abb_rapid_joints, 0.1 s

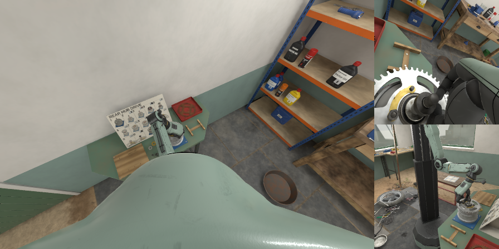R joints -19 14 87 -32 -110 102, 546 51 142, 0 8 -100, -2 -100 -8, 0, tips 22 41 129, 24 68 131, 8 52 77, -13 49 69. Torso joints 827. Base. Head -3 58. Camera 98 -4 992, 53 -3 -85, -5 -100 0
MoveAbsJ [-19.0,13.6,87.1,-32.0,-109.8,101.8], vmax, fine, tool0;
g_MoveTo 0.0;
Set_thumb [21.8,41.1,129.0];
Set_index [24.4,67.9,130.8];
Set_middle [8.5,52.4,77.5];
Set_ring [-13.1,49.4,68.8];
Set_torso [826.5];
Set_base [0.0,0.0,0.0];
Set_head [-3.1,58.1];

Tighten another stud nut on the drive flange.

MoveAbsJ [-18.7,13.8,86.8,-31.9,-109.7,101.4], vmax, fine, tool0;
Set_thumb [22.8,50.1,125.0];
Set_index [25.5,59.6,126.2];
Set_middle [8.4,53.4,76.4];
Set_ring [-14.1,50.2,67.8];
